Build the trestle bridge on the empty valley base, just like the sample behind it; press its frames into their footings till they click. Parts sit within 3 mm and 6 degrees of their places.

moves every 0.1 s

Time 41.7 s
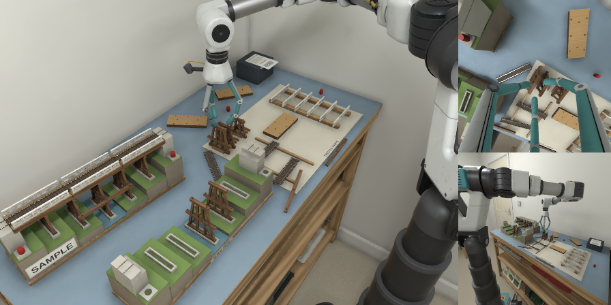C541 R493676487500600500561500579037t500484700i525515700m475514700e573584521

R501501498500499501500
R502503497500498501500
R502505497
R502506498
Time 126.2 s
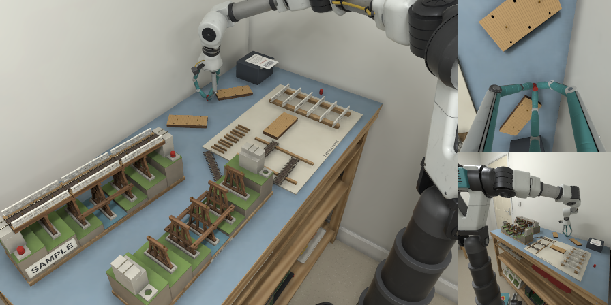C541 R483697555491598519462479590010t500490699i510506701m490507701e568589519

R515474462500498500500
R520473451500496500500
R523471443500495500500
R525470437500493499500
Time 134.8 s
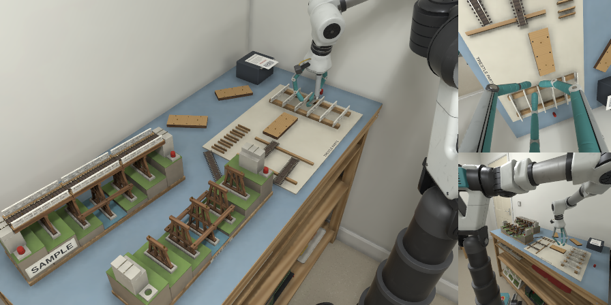C541 R567678520498598520492480598022t500485700i515509700m485509700e649569515

R532517566501521500500e515504492
R531517566501520500500e510505495
R531517566501520500500e507508497
R531517566501520500500e502510500
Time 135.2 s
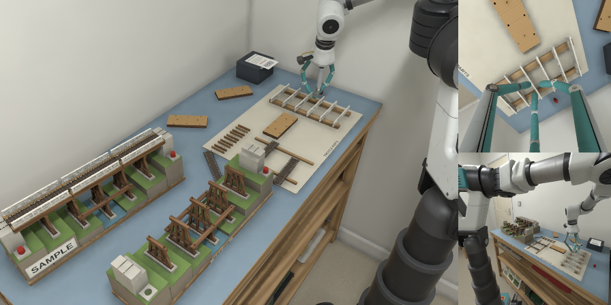C541 R578684542503598520514479597022t500485700i515509700m485509700e653570513

R532517565501520500500e498511502
R530515561501517500500e495514504
R527515556501513500500e493516505
R522514547501508500500
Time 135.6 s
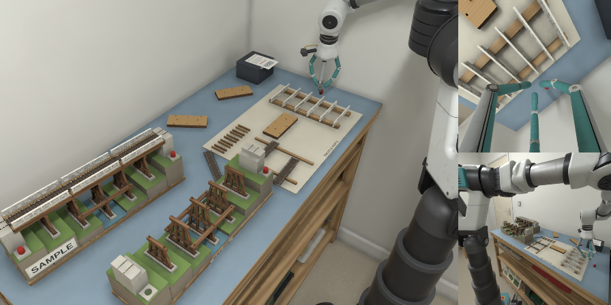C541 R588690562507598519533479592022t500485700i515509700m485509700e653574513

R518515538501505500500
R512514525
R507513514
R503508505
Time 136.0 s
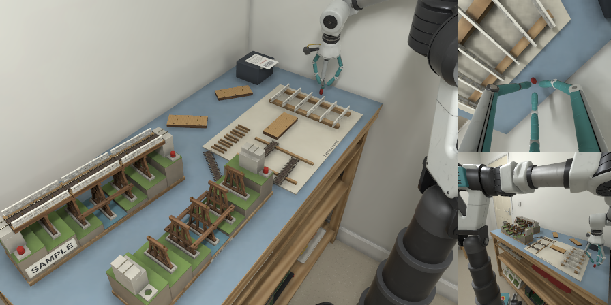C541 R593695572508598519537479591022t500485700i515509700m485509700e651577514

R500505500
hold
hold
hold
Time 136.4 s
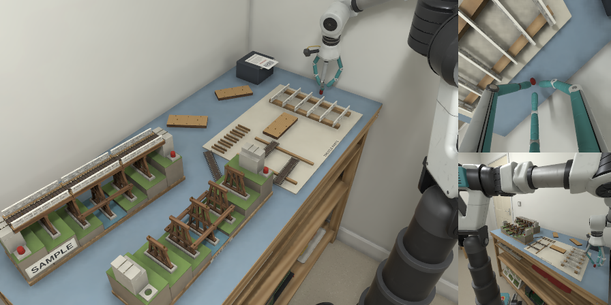C541 R593696572508598520537479590022t500485700i515509700m485509700e651577515

hold
hold
hold
R498498498
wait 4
R499500498
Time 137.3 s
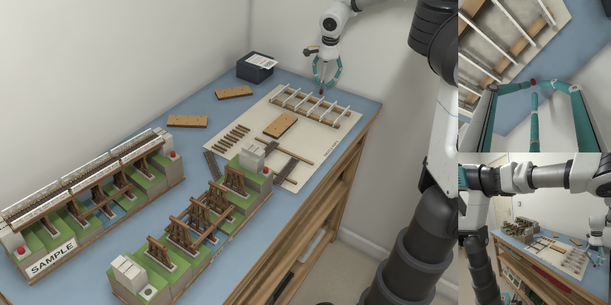C541 R593696572508598520537479590022t500485700i515509700m485509700e651577515

R498502498
R496503498499500500500
R496504498
R497505498
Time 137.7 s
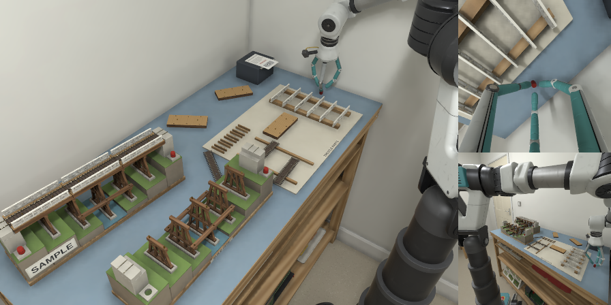C541 R592698572508598519537480591022t500485700i515509700m485509700e650578515

R498506498
R499506498
R499506499e496509502
R500506499
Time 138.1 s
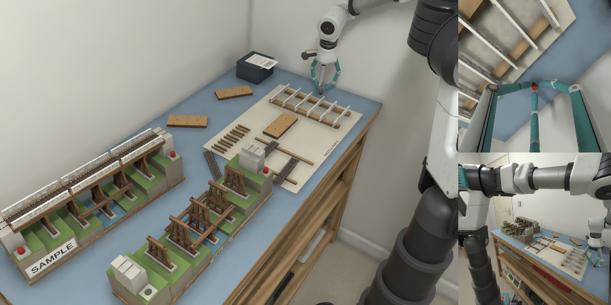C541 R591700572508598519537480591022t500485700i515509700m485509700e649579516

R500504499
hold
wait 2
Rt500504500i496497500m505497500
hold
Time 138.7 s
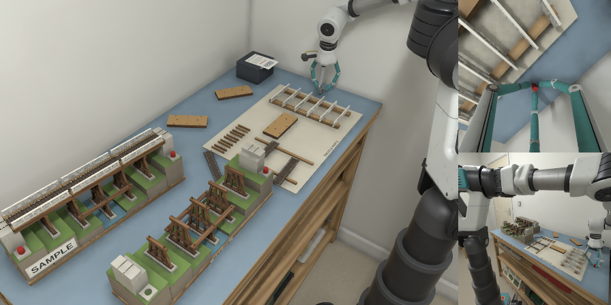C541 R592701572508598519537480591020t500485700i515509700m485509700e649580516

Ri496497500m505497500
R499499498i495497500m504497500
Rt500501500
Ri494497500m506496499
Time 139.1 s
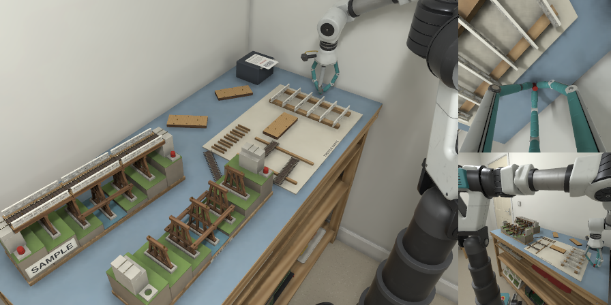C541 R591701572508598519537480591011t500488700i511506700m490506701e648580516

Ri493497498m508496497
Rt500503499i491496497m509496497
Ri491497497
Rt500504499m509497497
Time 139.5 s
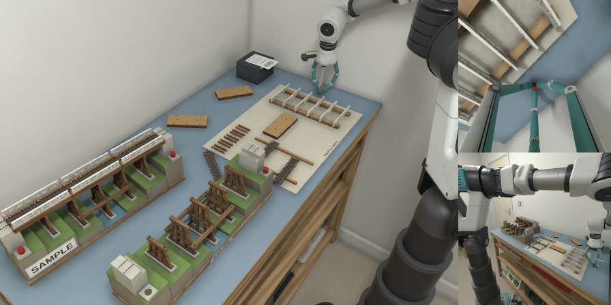C541 R591701572508598519537480591010t500488700i510505701m490505700e648580516

Rt500505499i491498497m509498497
hold
hold
R500494499
R499487497
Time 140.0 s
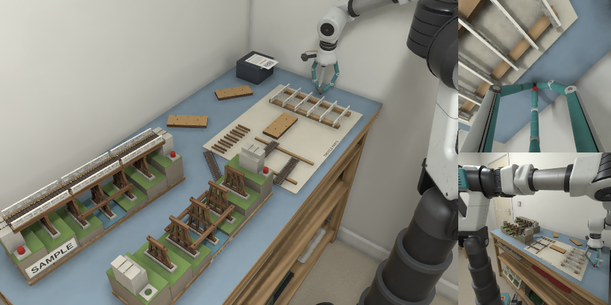C541 R591700572508598519537480591010t500490700i510506701m490506701e648580516

R496480492
R491474483500499500500
R485471472e504491498
R479470462500498500500
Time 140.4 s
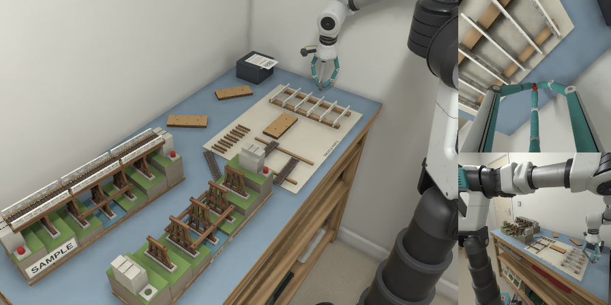C541 R589693567508598519536480591010t500490700i510506701m490506701e650576515

R472471452500496500500
R468473445500494500500e495490502
R466476439500492500500e493492503
R464478436500490500500e489494505
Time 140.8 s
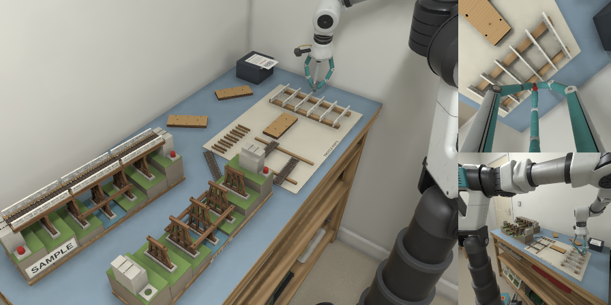C541 R578685550506598520530479593010t500490700i510506701m490506701e651572514

R464479436500489500500e485497507
R464479435499489500500e481498509
R464479436499488499500e477501511
R464479435499488499500e473503513
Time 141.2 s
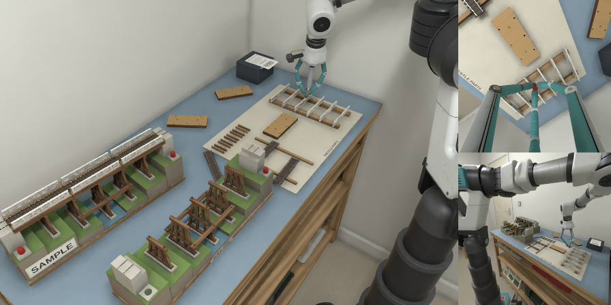C541 R567678530504598520518479596010t500490700i510506701m490506701e647570516

R464480436500488500500e469507513
R464480436500488500500e465507514
R464480436500488500500e459509515
R464480435499488500500
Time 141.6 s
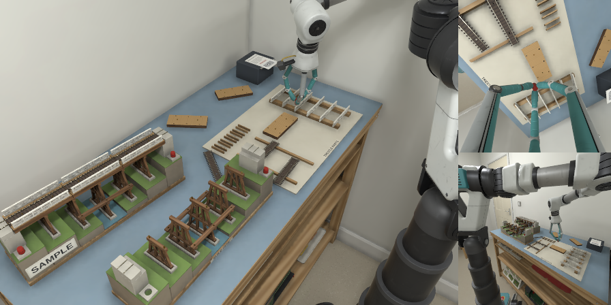C541 R555672510501598521505479598010t500490700i510506701m490506701e636572521

R464480435499488500500
R464480435500489500500
R465480436500489500500
R465479436500488500500
